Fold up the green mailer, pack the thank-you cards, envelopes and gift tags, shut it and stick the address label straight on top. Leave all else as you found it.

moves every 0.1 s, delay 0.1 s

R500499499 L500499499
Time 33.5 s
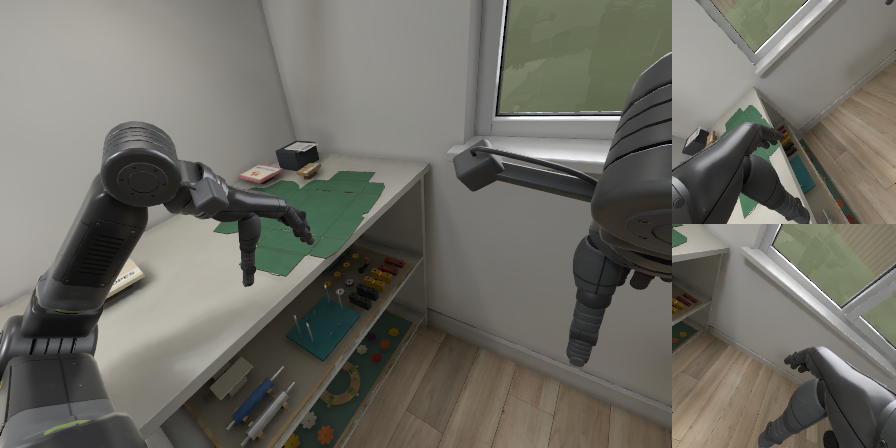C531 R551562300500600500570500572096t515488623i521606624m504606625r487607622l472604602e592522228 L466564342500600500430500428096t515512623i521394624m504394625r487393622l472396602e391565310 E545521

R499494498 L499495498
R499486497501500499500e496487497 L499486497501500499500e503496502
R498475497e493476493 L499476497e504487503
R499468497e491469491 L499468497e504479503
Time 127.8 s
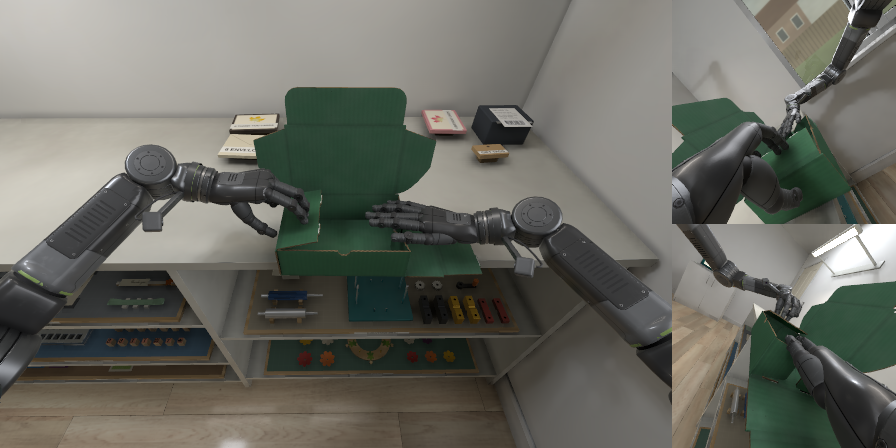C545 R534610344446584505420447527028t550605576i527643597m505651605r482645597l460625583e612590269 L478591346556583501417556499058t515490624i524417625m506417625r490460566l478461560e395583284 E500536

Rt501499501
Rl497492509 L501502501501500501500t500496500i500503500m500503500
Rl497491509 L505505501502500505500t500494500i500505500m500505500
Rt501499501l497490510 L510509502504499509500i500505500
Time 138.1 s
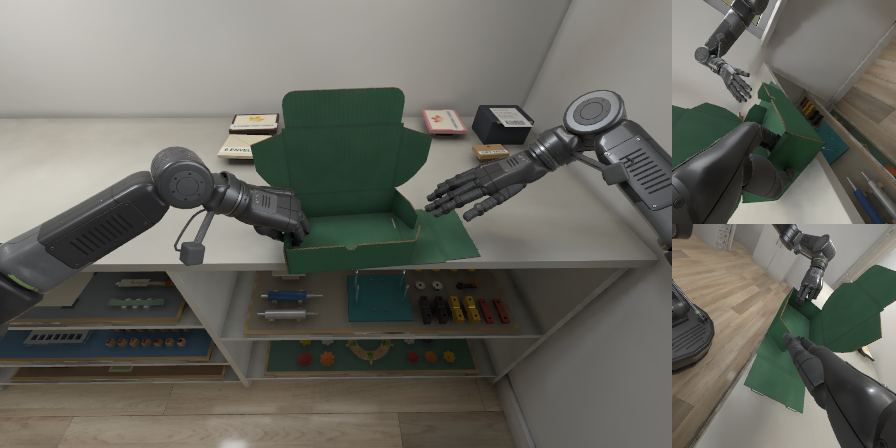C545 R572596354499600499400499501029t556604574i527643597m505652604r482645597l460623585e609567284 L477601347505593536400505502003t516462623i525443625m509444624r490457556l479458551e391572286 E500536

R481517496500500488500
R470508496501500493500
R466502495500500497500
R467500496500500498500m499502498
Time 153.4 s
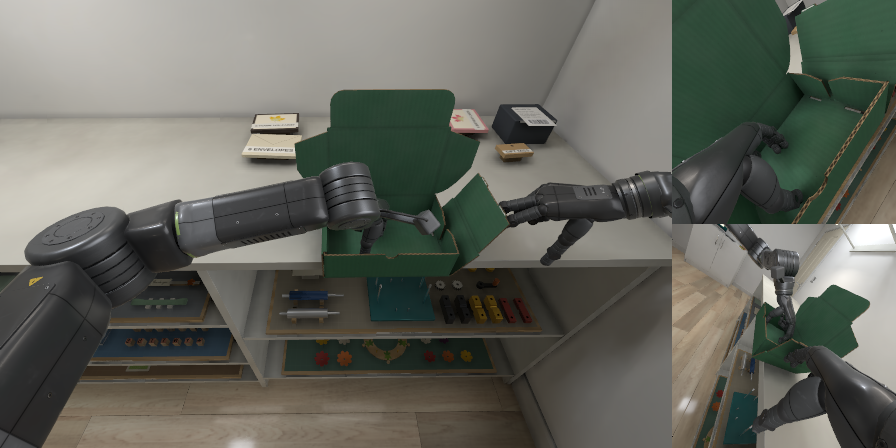C545 R581593336472596510410471532096t522493625i524607624m506606625r490540569l478539563e631561252 L517606347500600500463500407062t515492624i524414625m506415625r490460566l479461560e430565306 E500536

R498498501500500501500t494503500i500493501m500495500l501500498
R492495509502497506500t495511501i500487502m500493500
R485492518504495511500t498511501i500485501m500489500
R478489520504492512500t499512500i500488500m500488500
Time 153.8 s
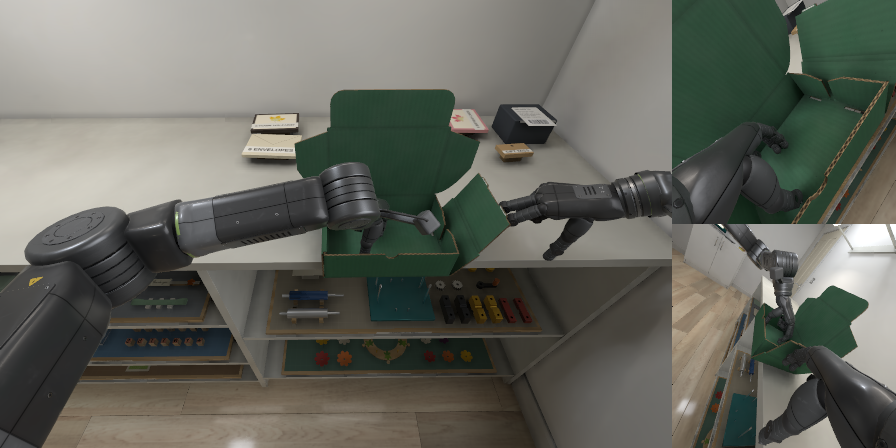C545 R580592337470595510410468531089t516494624i524599625m506599626r490540566l479539560e631562253 L517606347500600500463500407062t515492624i524415625m506414625r490460566l479461560e430565306 E500536

R476488515502492509500t500510500i500489500m500489500
R474489508501491505500t500509500i500496500m500495500e488503522
R474491505501491504500t500504500i500496500m500496500 Lm501494501
R474494503501490505500t500499500i500501500m500499500 Lt501500500
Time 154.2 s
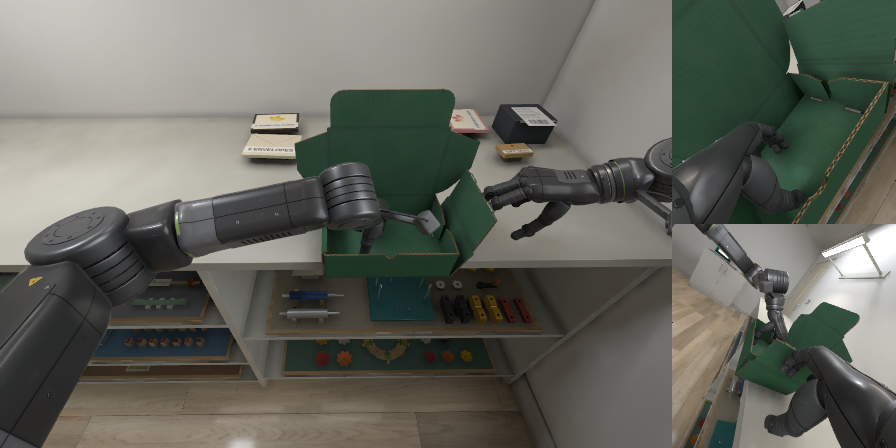C545 R570588343456590509412456519061t515509625i524585626m506584626r490540566l479539560e625566264 L517606347500600500463500407062t514492624i524415625m506415625r490460566l479461560e430565306 E500536

R475498502501490506500t501506500i500496500m500496499r500500499l500500499
R476502502501491506500t501516498i499491499m500492498r500500497l501500497
R477504502501493506500t501524497i499487499m500489498
R478506501500494505500t499495500i500503500m500505501r500500501l500500501
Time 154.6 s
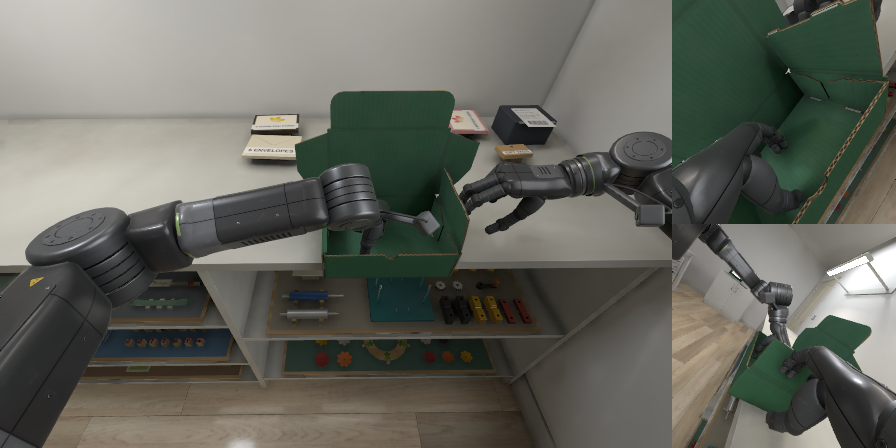C545 R561588344450586505414449508049t516515624i523580625m506579624r490540565l479539559e621569270 L517606347500600500462500407062t515492624i524415625m506415625r490460566l479461560e430565306 E500536

R479507501500495504500t499487501m500510502l500500502
R478509500i501512501
R479509500500499501500i501512501m500507501
R486507499i501508500
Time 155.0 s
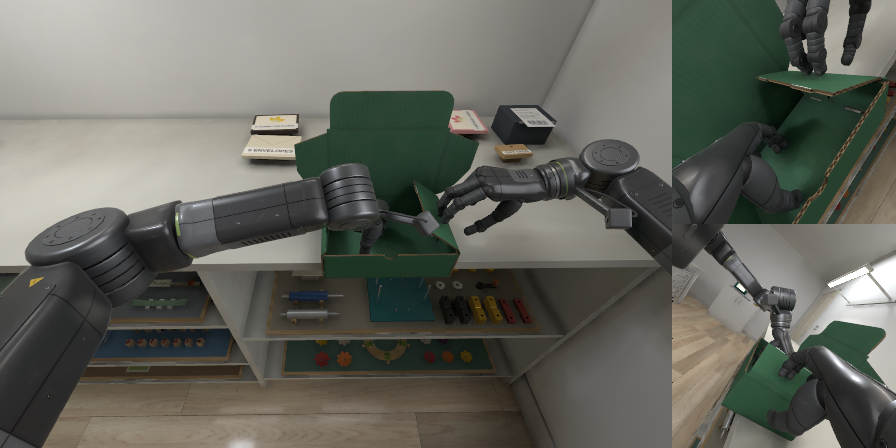C545 R552590345444583502417444502056t515511624i523582625m506583625r490540566l479539559e617573274 L517606347500600500463500407062t515492624i524415625m506415625r490460566l479461560e430565306 E500536

Ri500501500 Lm501494502
Ri500498500
Ri500497500
hold
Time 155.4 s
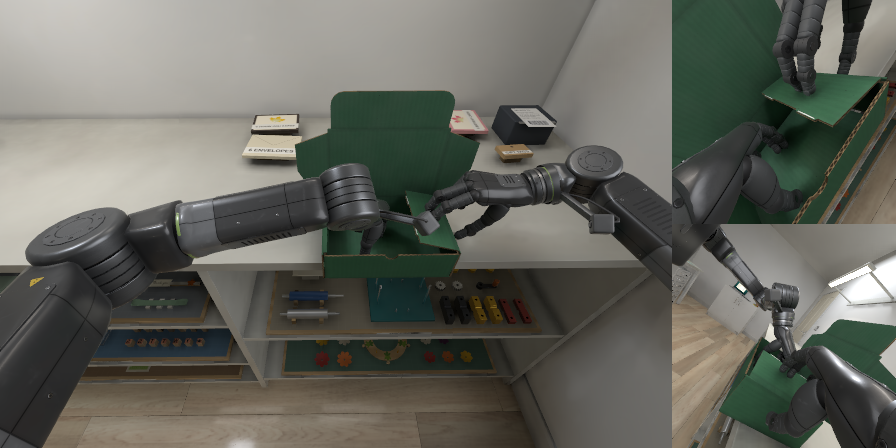C545 R550592345444583501417444503060t515510624i524585625m506585625r490540566l479539560e616574274 L517606347500600500462500407062t515492624i524415625m506414625r490460566l479461560e430565306 E500536

R496502500501500497500t500505500i500495500m500496500e501496501 Lt501500500
R492505502503501493500i500495500m500495500e501494502
R490509502506501489500t500505500i500495500m500495500e502493501
R492510501508503487500t500504500i500495500m500495500
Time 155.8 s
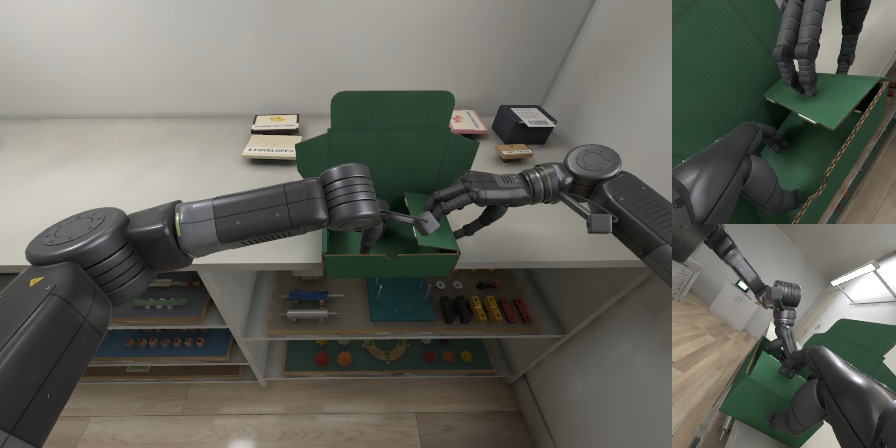C545 R549593345447585503415447502053t515514624i524581625m506583625r490540566l479539560e617573274 L517606347500600500462500407062t515492624i524415625m506414625r490460566l479461560e430565306 E500536

R494511499509504486500t500504500i499500500m500495500
R496510498510505486500i500501500m500495500
R498509498511504486500t500499500m500495500
R499508498511503486500t501506499i500495499m500497499r500500499l500500499
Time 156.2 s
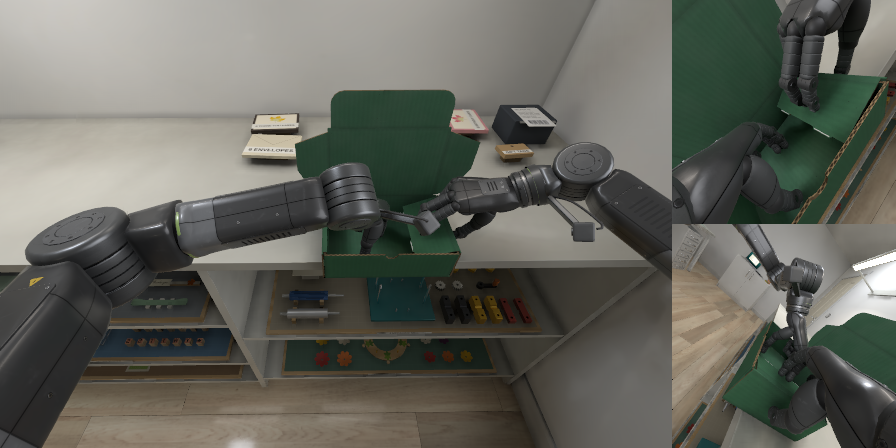C545 R548597346465592517407464501045t515518624i524579625m506577625r490540566l479539560e620569272 L517606347500600500462500407062t515492624i524415625m506414625r490460566l479461560e430565306 E500536

R499508498510503485500r500500498
R499508498510503485500i500496500l500501498
R500507498510502486500t500504500i500496500m500497500 Li501500500m500493502
R501505498510501489500i500496500r500501499
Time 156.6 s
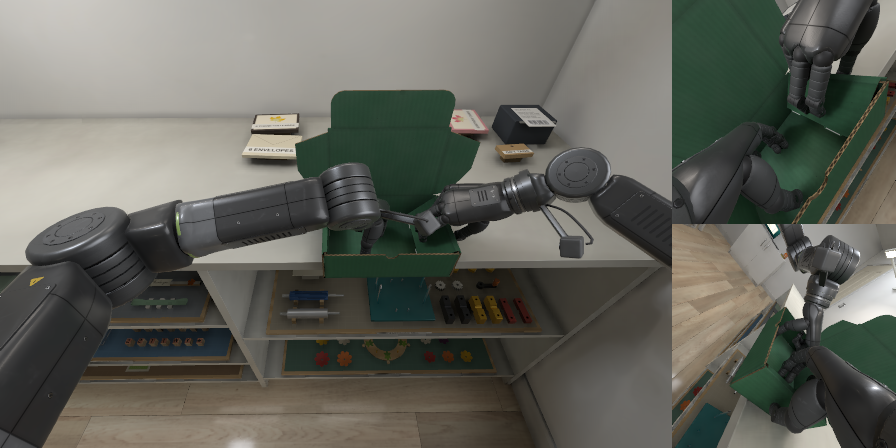C545 R548600346481594529402480501038t515522624i524575625m506574624r490540564l478539558e621567270 L517606347500600500462500407062t515492624i524415625m506414625r490460566l479461560e430565306 E500536

R501503498509501491500t500503500
R501503498509501492500t500503500i500496500m500498500 Li499500500
R501502499507501493500t500503500i500496500m500498500 Li499500500
R501501499504501495500t500503500i500496500m500497500
